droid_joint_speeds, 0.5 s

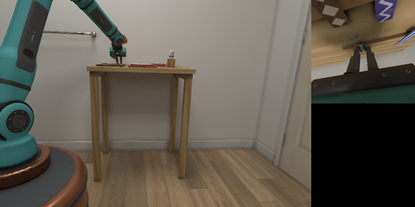R joints 6 18 99 41 26 -56, 943 -21 825, 67 23 -71, -32 95 0, 17. Camera -444 -681 869, 94 25 -23, 26 -96 3

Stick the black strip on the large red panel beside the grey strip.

[0.17, -0.17, 0.05, 0.02, 0.20, -0.11, 0.87]
